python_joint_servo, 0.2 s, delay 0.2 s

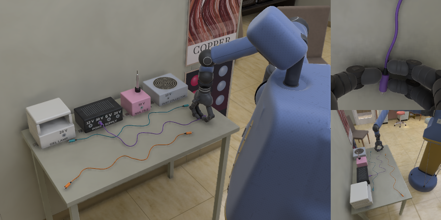R joints 94 94 -119 109 -65 -9 132, 445 -716 1, 2 0 -100, 87 -49 1, 7, tips 0 -18 157, 15 11 160, -15 14 159. Torso joints 733. Base. Camera 80 1024 1257, 26 -79 -56, -95 -32 2
arm.servo_j([1.639, 1.648, -2.081, 1.899, -1.136, -0.153, 2.296])
arm.gripper.move(0.007)
arm.move_thumb(0.000, -0.018, 0.157)
arm.move_index(0.015, 0.011, 0.160)
arm.move_middle(-0.015, 0.014, 0.159)
torso.move(0.733)
base.move(0.000, 0.000, 0.000)

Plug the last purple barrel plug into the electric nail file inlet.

arm.servo_j([1.635, 1.646, -2.087, 1.896, -1.130, -0.153, 2.296])
arm.gripper.move(0.000)
arm.move_thumb(0.000, -0.012, 0.156)
arm.move_index(0.015, 0.006, 0.158)
arm.move_middle(-0.015, 0.010, 0.158)
